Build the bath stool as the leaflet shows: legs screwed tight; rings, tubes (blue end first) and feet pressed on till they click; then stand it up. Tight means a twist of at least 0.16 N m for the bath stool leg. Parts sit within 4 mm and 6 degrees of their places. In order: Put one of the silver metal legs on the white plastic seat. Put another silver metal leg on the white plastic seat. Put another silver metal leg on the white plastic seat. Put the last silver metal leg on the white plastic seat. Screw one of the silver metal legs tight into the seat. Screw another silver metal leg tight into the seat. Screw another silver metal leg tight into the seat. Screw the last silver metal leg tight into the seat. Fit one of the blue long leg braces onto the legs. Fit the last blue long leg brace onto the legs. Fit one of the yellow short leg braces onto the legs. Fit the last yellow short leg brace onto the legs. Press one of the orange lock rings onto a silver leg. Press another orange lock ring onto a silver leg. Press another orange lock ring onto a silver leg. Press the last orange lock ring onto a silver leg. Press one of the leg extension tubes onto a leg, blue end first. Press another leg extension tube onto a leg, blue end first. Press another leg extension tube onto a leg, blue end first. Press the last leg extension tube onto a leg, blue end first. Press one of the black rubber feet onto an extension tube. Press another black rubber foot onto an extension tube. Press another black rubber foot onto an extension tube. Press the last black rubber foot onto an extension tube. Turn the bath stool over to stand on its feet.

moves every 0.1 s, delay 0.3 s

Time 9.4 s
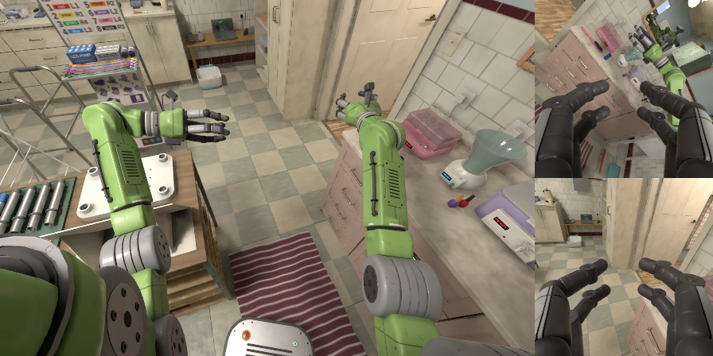C552 R569599407504522597599486499036t518474646i518526647m482526647r482474647e561602275 L471595368593527524536421451036t518526647i518474647m482474647r482525647e444606289 E508552

B537464520
B530471516
B521479511
B510489506
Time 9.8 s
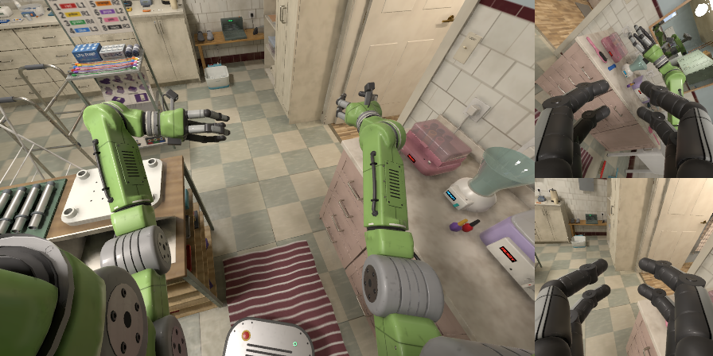C552 R568601406504523597599487499036t518474646i518526647m482526647r482474647e553602269 L469596367593529524537421451036t518526647i518474647m482474647r482525647e436606284 E508552

R497497496 B504496503
B505498505
B510496511
B517492518
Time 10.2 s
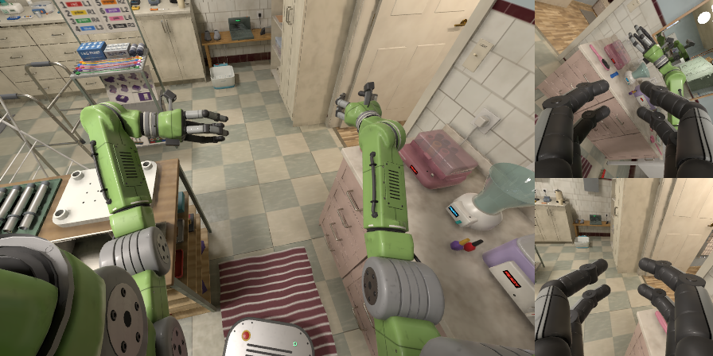C552 R567600405504523597599487499036t518474646i518526647m482526647r482474647e553602268 L469596365593528524537421451036t518526647i518474647m482474647r482525647e437606282 E508552

B523489523
B528487528
B533486533
B537484538
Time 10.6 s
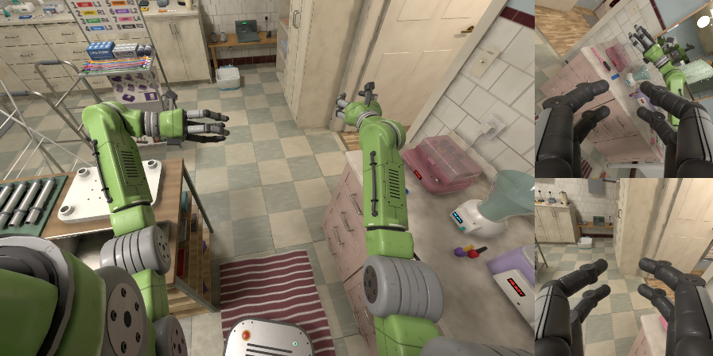C552 R569599407504522597599487499036t518474646i518526647m482526647r482474647e557602273 L470595367593528524536421450036t518526647i518474647m482474647r482525647e440606287 E508552

B541482542
B544481545
B548479549
B551478552
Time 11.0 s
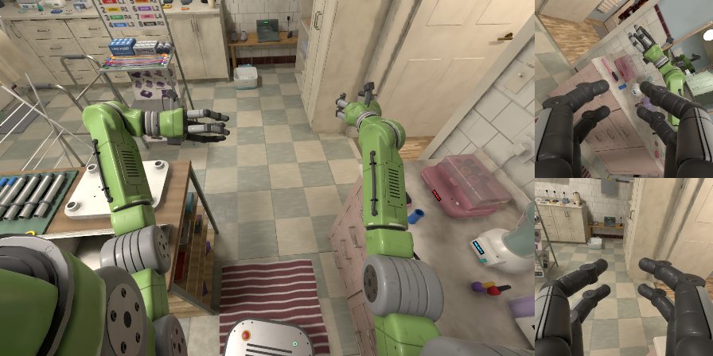C552 R568600407504523597599487499036t518474646i518526647m482526647r482474647e554602270 L469596367593528524537421451036t518526647i518474647m482474647r482525647e438606285 E508552

B553477554
B555477555
B556477557
B557477558
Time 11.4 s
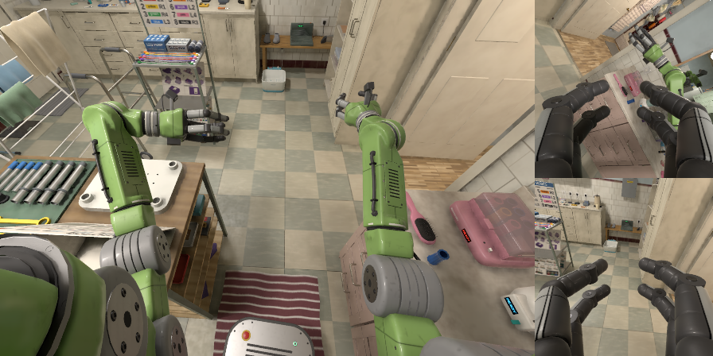C552 R568600407504523597599487499036t518474646i518526647m482526647r482474647e555602271 L470595367593528524537421451036t518526647i518474647m482474647r482525647e439606286 E508552

B557476558
B556476557
B554477555
B552478553
